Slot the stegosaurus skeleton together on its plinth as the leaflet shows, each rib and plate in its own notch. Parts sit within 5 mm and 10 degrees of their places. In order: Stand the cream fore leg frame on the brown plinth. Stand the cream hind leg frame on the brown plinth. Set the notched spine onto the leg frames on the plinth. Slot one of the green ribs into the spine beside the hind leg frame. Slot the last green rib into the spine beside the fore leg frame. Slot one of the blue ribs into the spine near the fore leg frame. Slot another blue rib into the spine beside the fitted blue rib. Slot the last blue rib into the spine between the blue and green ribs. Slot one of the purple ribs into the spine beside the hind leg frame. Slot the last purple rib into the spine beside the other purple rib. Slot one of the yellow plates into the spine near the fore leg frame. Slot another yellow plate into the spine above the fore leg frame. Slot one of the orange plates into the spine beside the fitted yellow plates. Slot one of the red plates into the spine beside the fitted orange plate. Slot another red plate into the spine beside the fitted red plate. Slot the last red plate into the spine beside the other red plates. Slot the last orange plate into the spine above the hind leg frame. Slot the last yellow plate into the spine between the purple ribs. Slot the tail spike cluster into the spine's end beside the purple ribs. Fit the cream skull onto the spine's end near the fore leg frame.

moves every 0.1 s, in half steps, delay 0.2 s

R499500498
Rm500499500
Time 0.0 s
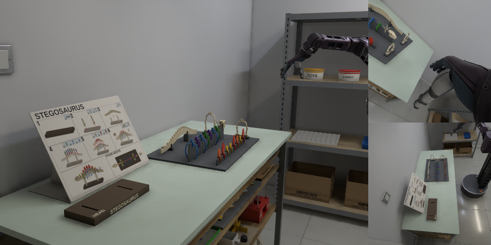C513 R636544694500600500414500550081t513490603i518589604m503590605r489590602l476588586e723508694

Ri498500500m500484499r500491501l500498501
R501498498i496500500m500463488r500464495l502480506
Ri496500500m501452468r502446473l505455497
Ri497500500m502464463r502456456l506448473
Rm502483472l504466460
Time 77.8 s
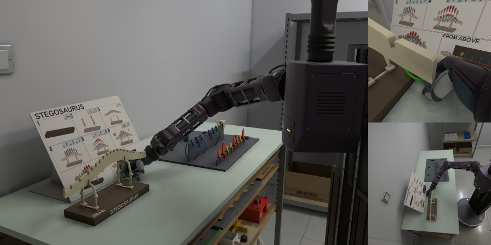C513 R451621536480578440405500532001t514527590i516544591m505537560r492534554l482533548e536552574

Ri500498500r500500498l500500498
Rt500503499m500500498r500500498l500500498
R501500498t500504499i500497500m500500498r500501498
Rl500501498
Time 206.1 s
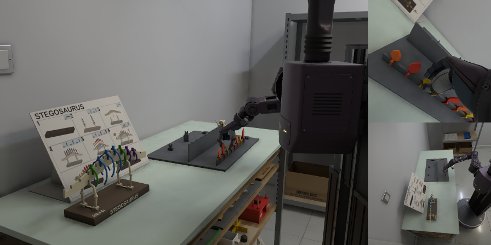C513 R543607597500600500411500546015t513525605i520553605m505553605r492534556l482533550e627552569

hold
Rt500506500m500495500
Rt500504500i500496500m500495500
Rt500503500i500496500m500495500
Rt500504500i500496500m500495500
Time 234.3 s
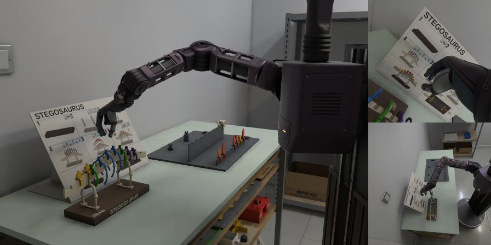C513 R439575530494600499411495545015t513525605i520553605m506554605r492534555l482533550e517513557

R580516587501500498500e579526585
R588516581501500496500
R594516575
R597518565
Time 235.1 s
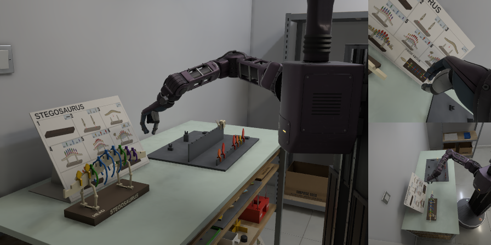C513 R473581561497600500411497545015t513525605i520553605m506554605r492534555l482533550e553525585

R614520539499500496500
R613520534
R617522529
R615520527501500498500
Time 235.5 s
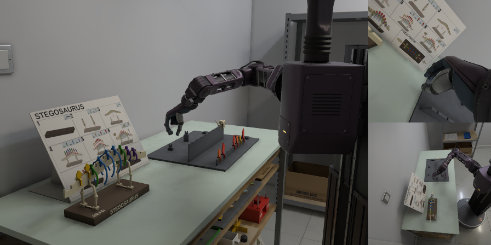C513 R492585569498600500411498545015t513525605i520553605m506554605r492534555l482533550e571532589

R614522522
R613524520501500496500e632548452
R602526516
R586528512
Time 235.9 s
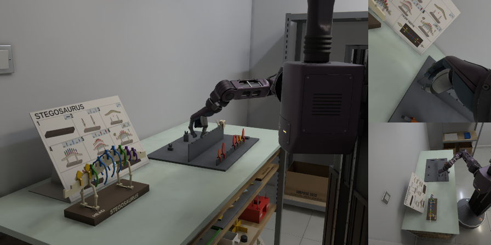C513 R518590575499600500411499545015t513525605i520553605m506554605r492534555l482533550e605545584

R565530507
R543530505
R520528502
R506522500
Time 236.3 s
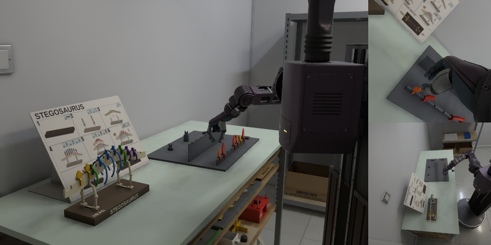C513 R532595577499600500411499545015t513525605i520553605m506554605r492534555l482533550e620548575

R501514498
Re499508498
hold
hold
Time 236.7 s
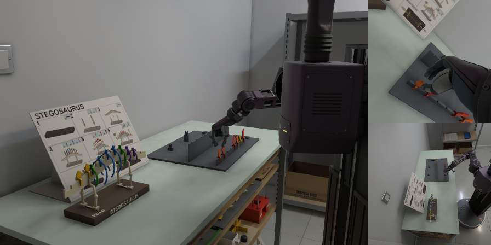C513 R533598577499600500411499545015t513525605i520553605m506554605r492534555l482533550e622549574

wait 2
R496500499
R494502498
hold
R497500497
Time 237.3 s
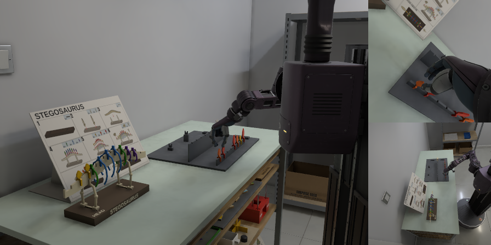C513 R533599577499600500411500545015t513525605i520553605m506554605r492534555l482533550e621549574

hold
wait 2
R499506498
R499512498
R499522498
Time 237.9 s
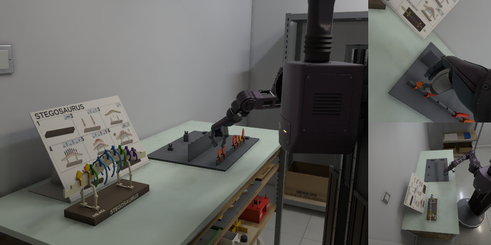C513 R533599577499600500411500545015t513525605i520553605m506554605r492534555l482533550e621549574

R499532498
R499532498
R499526498
R499516498
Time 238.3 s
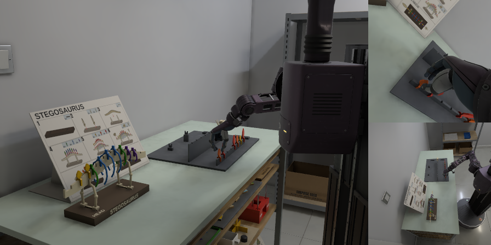C513 R533604577500600500411500545015t513525605i520553605m506554605r492534555l482533550e621551574

hold
R498502499
hold
Rt500506500i500494500m500494500
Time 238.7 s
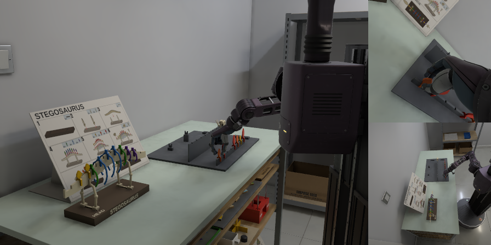C513 R533607577499600500411499545015t513525605i520553605m506554605r492534555l482533550e620551574

hold
Ri500494500m500494500
Rt500505500i500494500m499494500
Rt500505500i500494500m500494500
Rt500502499i499496499m500498499
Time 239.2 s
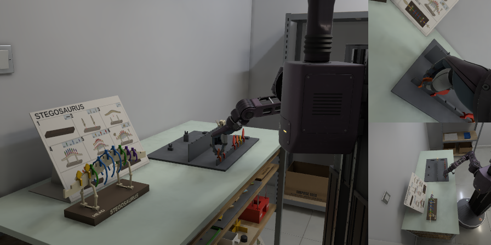C513 R533607577499600500411499545003t513531605i520547606m506547606r492534555l482533550e620551574

Rt500507497i499497498m500498498l500500499
Rt501511495i498496497m499497497r500500497l501500498
Ri499499499
Ri499498498l501500498
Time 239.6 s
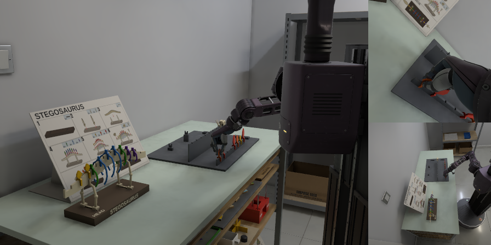C513 R533607577499600500411500545001t512531605i520544606m506546605r492534555l482533549e620551574

Rt501509497i499496498m500496498r500500498l501500498
Rt501508498r500500498
hold
Rr500500498l500500498
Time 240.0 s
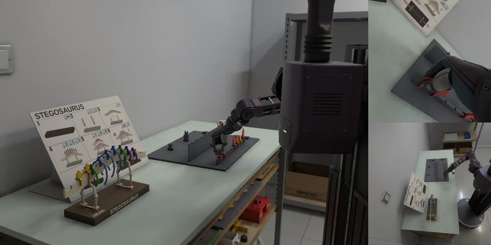C513 R533607577499600500411500545000t513533604i520546606m505546605r492534552l483533547e620551574

R499496498
R499488498
R497470497t501508497r500501498l500501498e498492501
R487452494e491490508
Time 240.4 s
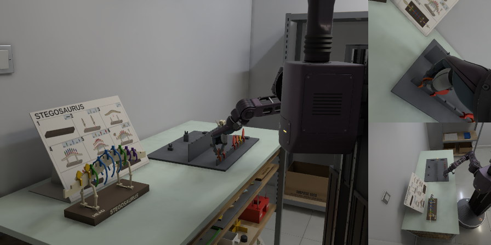C513 R533606577500600500411500545000t513533604i520546606m506546605r492534550l482533545e620551574

R460444488e458488527
R429448480
R404454473r500501499l500501499e387464562
R393458467e366440562
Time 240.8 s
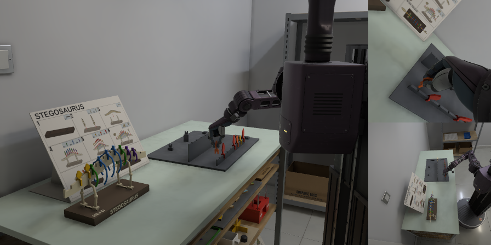C513 R526596575499600500411499545000t513533604i520546606m506546605r492535548l482534544e613548579

R390462462
R388464455
R391466454
R394466451501500502500
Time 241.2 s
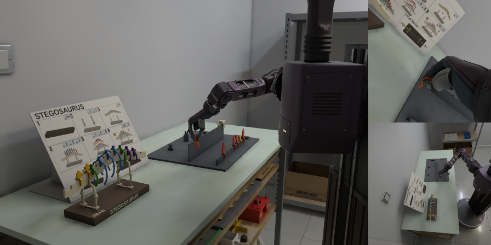C513 R508589569500600500411500545000t513533604i520546606m506546605r492535547l482535543e593540588

R395466447
R398468444
R400468438e379450465
R403468435
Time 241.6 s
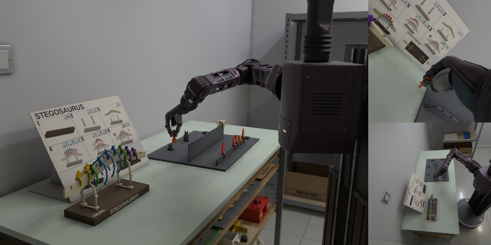C513 R487583560499600500411499546000t513533604i520546606m506546605r492535547l482535543e566530589

R406466430501500502500
R412468425
R416468420
R419470415499500504500e413472430
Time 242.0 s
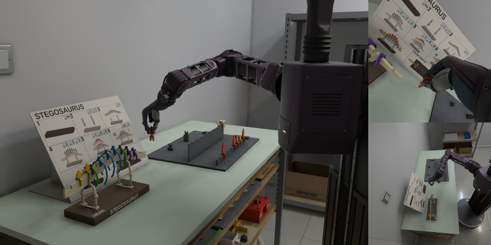C513 R466576545499600501411499545000t513533604i520546606m506546605r492535547l482535543e538520578

R425472408e419470423
R431470404e426462415
R439472400501500502500e432468408
R446472396e439474406
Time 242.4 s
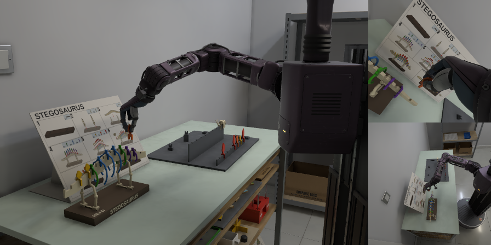C513 R452571530498600500411498546000t513533604i520546606m506546605r492535547l482535543e525516567

R452476391e446480402
R459478389e453482400
R468486386501500502500e461482394
R474492386e467490396
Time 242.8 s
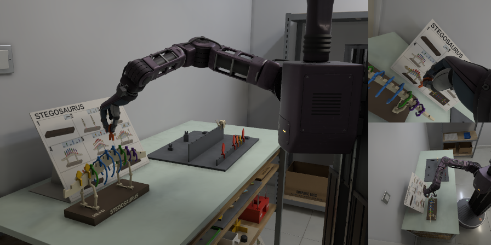C513 R440566507498600501411498546000t513533604i520546606m506546605r492535547l482535543e510509543

R482506394e472506406
R489520411499500502500e479518425
R496534444e485522452
R501538471
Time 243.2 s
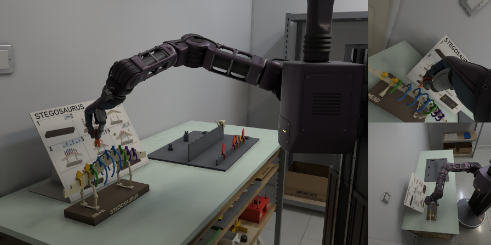C513 R436567487497600501411497546000t513533604i520546606m506546605r492535547l482535543e505510524

R501532490
R501522496
R502512499
hold
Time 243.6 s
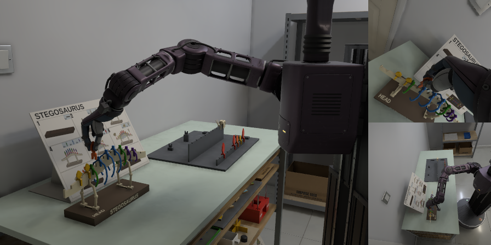C513 R435573483496600501411496546000t513533604i520546606m506546605r492535547l482535543e503513520

R502502501
hold
hold
hold
